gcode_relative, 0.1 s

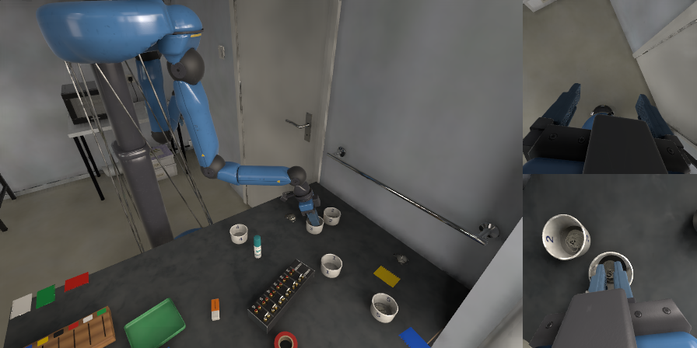R 387 -544 796, 27 -28 -92, -73 -68 0, 16. L 302 482 908, 25 30 -92, 77 -64 0, 94. Base. Camera -234 -1062 1534, 48 69 -55, 81 -58 -2

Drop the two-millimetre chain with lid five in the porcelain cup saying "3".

T1 G91 G1 X-1.0 Y1.7 Z10.0 A0.0 B0.0 C0.0 S56.0
